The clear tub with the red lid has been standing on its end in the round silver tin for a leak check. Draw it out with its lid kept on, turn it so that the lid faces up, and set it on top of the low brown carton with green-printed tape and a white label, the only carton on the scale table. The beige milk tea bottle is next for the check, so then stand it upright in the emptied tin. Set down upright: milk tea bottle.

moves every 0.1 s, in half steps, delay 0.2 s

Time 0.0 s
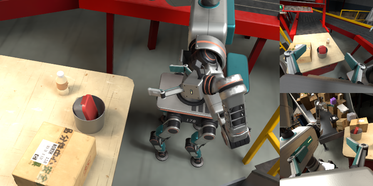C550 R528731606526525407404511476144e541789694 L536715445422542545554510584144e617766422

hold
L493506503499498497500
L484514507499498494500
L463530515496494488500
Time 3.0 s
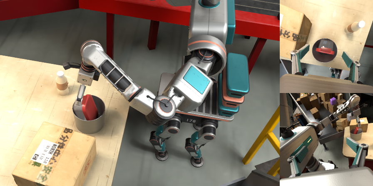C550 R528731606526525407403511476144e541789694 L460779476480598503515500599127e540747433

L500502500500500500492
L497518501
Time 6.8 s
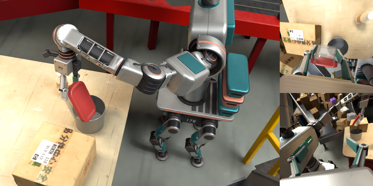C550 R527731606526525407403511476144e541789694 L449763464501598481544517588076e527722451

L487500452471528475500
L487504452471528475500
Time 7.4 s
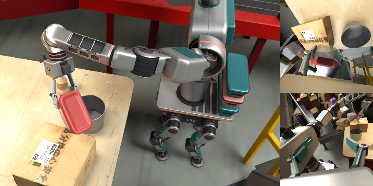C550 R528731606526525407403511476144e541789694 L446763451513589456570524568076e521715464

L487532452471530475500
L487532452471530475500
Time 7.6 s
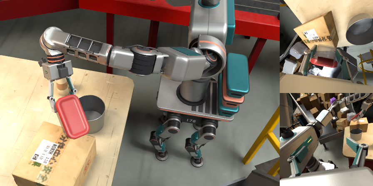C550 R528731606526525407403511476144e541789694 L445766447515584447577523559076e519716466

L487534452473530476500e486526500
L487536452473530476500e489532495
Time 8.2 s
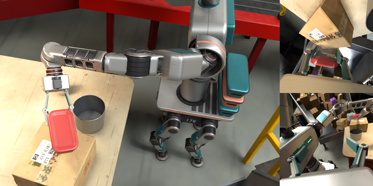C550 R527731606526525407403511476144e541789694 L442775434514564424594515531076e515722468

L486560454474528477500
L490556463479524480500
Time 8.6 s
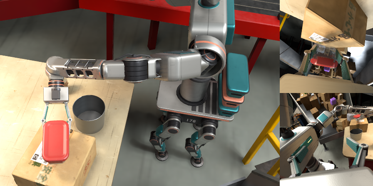C550 R528731606526525407403511476144e541789694 L440783427509551414599506514076e514727466

L499510494
hold
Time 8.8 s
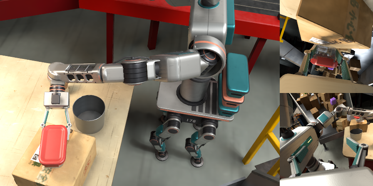C550 R527731606526525407403511476144e541789694 L439788424506545411600501507076e513730466

hold
hold
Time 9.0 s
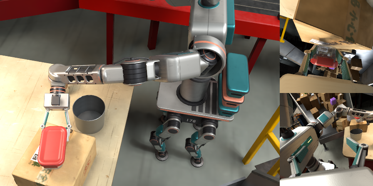C550 R528731606526525407403511476144e541789694 L439788423505544410600500506076e513731466

hold
L500504500
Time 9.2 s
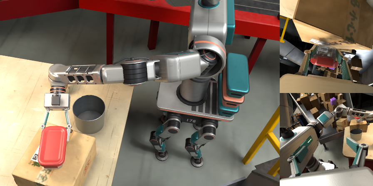C550 R528731606526525407403511476144e541789694 L439788423505544410600500506076e513731466

L500508500
L500512500
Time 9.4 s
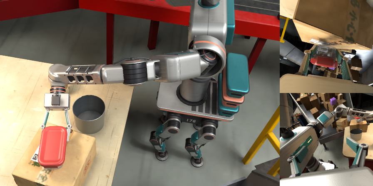C550 R527731606526525407404511476144e541789694 L439788423505544410600500506076e513731466

L500514500
L500514500
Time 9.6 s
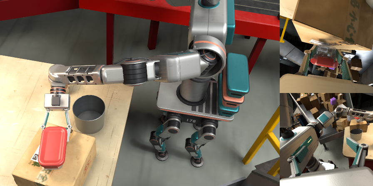C550 R528731606526525407404511476144e541789694 L439789423505544410600500506076e513731466

L500514500
L500512500
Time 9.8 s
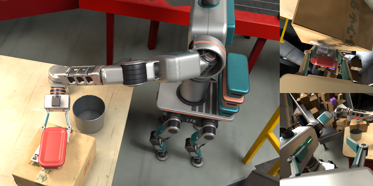C550 R527731606526525407404511476144e541789694 L439791423505544410600500506076e513732466

L499512502
L500500500
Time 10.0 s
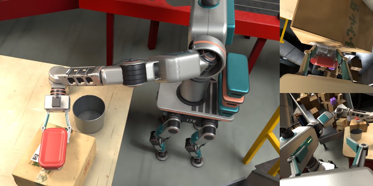C550 R528731606526525407403511476144e541789694 L439792423505544410600500506076e513733466

hold
L500498500
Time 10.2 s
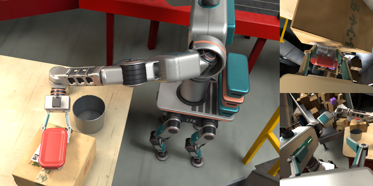C550 R528731606526525407403511476144e541789694 L439792423505543410600501506076e512733466

hold
hold
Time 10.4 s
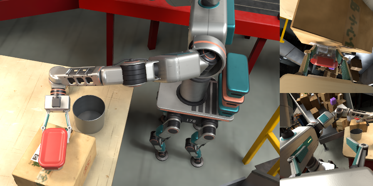C550 R527731606526525407404511476144e541789694 L439792423505544410600501506076e513733466

hold
L500500500500500500540
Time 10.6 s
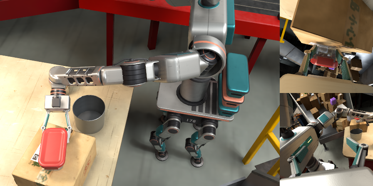C550 R528731606526525407403511476144e541789694 L439791423505544410600500506076e513733466

L500500500500500500540
L500500500500500500540
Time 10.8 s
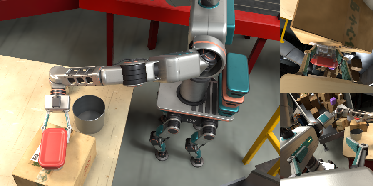C550 R528731606526525407403511476144e541789694 L439791423505544410600500506076e513733466

L500500500500500500524
hold
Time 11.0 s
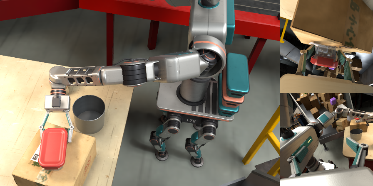C550 R528731606526525407403511476144e541789694 L439791423505544410600500506107e513733466

hold
hold
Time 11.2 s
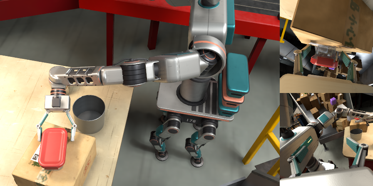C550 R528731606526525407403511476144e541789694 L439791423505544410600500506118e513733466

hold
L498494511
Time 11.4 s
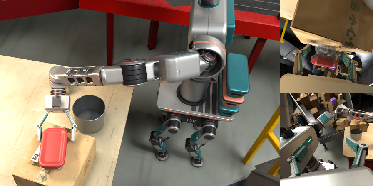C550 R528731606526525407404511476144e541789694 L439791423505544410600500506118e513733466

L499486525
L497470547
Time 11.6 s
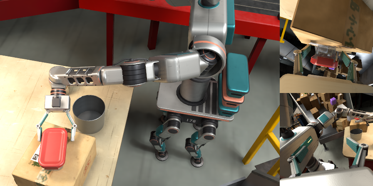C550 R528731606526525407404511476144e541789694 L439791423505544410600500506118e513733466

L497460566501504498500
L497458581505510496500
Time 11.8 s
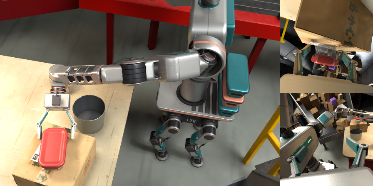C550 R527731606526525407404511476144e541789694 L439790426505544410600500506118e512732467

L499464589509520494497
L501474590511528490500
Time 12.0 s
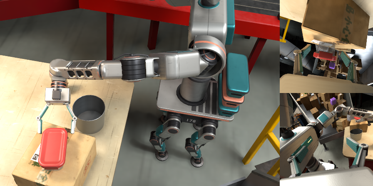C550 R527731606526525407404511476144e541789694 L438786432504544410600500504118e512729469

L501482590514536490494
L502488588515538488500
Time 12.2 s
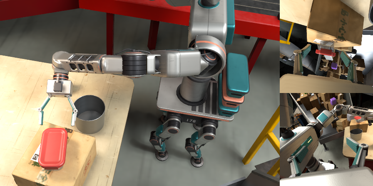C550 R527731606526525407404511476144e541789694 L438784438501546411600499500118e513725470

L502490588517540487500e526474474
L502492588517540487500e523482474
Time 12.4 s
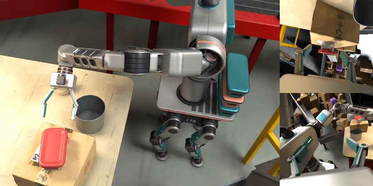C550 R528731606526525407404511476144e541789694 L438782445493549413599496490112e515721469

L501494590517542487496
L501496590516542489500
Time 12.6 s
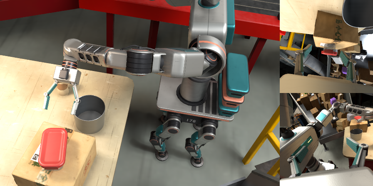C550 R528731606526525407404511476144e541789694 L438781453484553417597493477112e517718467

L501496593516542489500
L502498591516542489500
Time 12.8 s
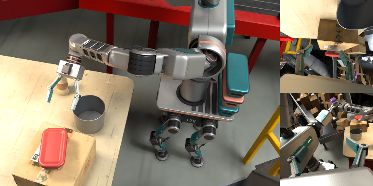C550 R528731606526525407404511476144e541789694 L439781463474559424592490462108e519717465

L502502591516542486496
L501504590516542486500
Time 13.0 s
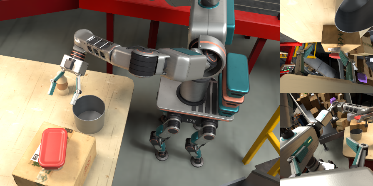C550 R528731606526525407404511476144e541789694 L439780471467563430586490450108e521715463

L501506590517542487500
L502508591517542487500
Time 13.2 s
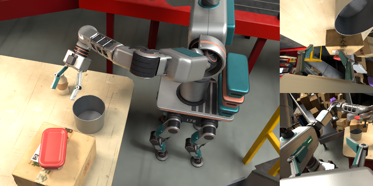C550 R528731606526525407404511476144e541789694 L439780479461568438578489439104e522715462

L502510591517542487496
L504512592516542489500
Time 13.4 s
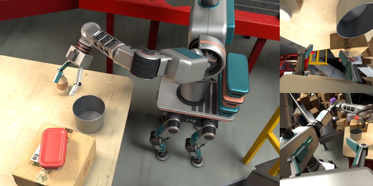C550 R527731606526525407404511476144e541789694 L439781487456572446570489429104e522715461

L502514591516542489500
L504516592516542489500e493524493
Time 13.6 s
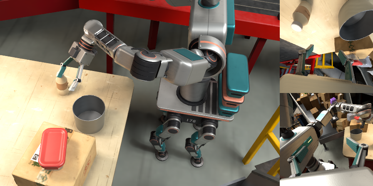C550 R528731606526525407404511476144e541789694 L439781493454575453562490422100e523716460

L502516591517542487496e490530494
L503518589517540487500e490526496
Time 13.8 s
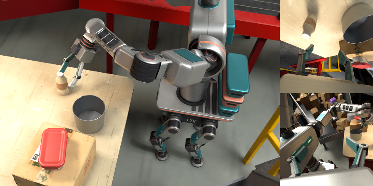C550 R527731606526525407404511476144e541789694 L440783501451579463552491415100e523717459

L503518582516538489500e489526498
L502514565512530491500e491520499
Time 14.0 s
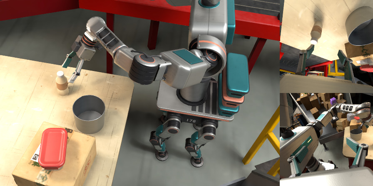C550 R528731606526525407403511476144e541789694 L440784511450583475537495407096e522719459

L502508546509522494500e494512501
L501504524
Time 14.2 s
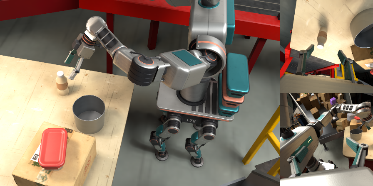C550 R527731606526525407404511476144e541789694 L440786516451585482529497404096e521721459

hold
hold
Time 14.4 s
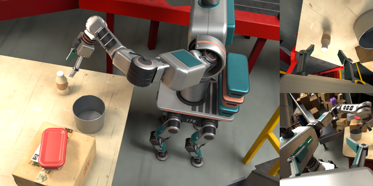C550 R528731606526525407403511476144e541789694 L441786522451587489521499402096e520723459

L500500500
hold
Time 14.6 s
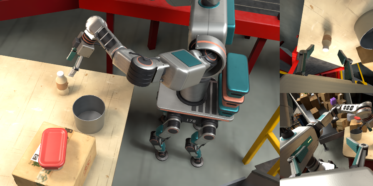C550 R528731606526525407404511476144e541789694 L440787522452587490520500402096e520723460

hold
hold
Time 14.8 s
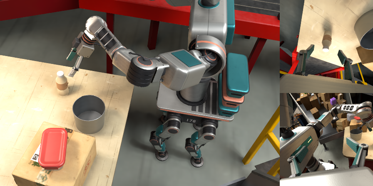C550 R528731606526525407404511476144e541789694 L441787522452587490520500402096e520723460

L492514497500500500497
L484530495500502500495
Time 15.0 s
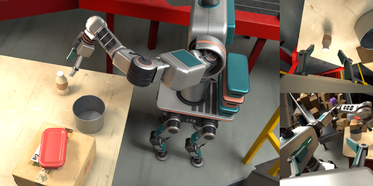C550 R528731606526525407403511476144e541789694 L441787522452587490520500402096e520723460

L470552491
L461566490500500500494
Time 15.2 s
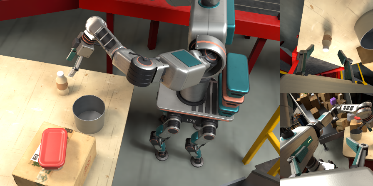C550 R528731606526525407403511476144e541789694 L440788522452587490520500402096e520723460

L459574491
L460574492
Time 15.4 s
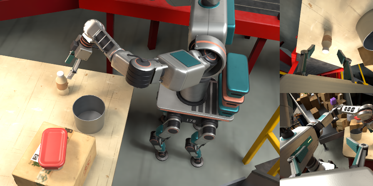C550 R528731606526525407403511476144e541789694 L437792521452587490519500402088e519725460

L463566491
L468558492
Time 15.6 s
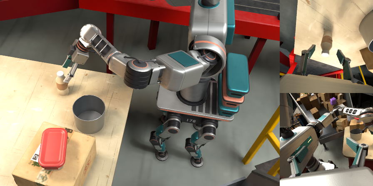C550 R528731606526525407403511476144e541789694 L434799521452587490520500402087e517728461

L475542494
L485528498502502501497
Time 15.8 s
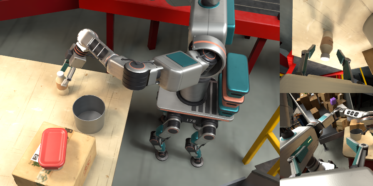C550 R528731606526525407403511476144e541789694 L430805520452587490520500402087e515732462

L491514499
hold
